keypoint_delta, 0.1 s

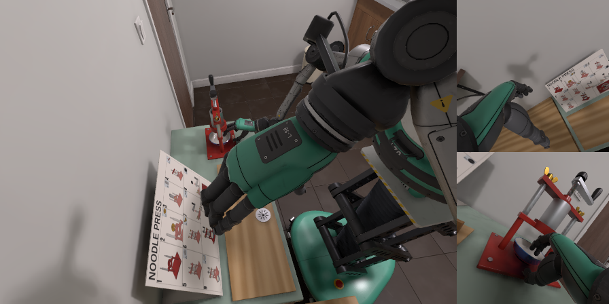R -55 805 795, -64 77 4, -76 -64 13, 41, tips 16 25 123, 24 84 125, 6 78 126, -10 40 66, -21 39 59. L 16 275 157, 0 100 0, 99 0 17, 96, tips 15 12 123, 21 -106 124, 4 -106 125, -13 -107 122, -28 -104 102. Base. Camera 837, -7 75 65, 100 9 0

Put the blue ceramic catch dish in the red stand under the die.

R498496499540536496457464509t500454496i500500500m500526496r500500499l500500499 L500500499 B500500500
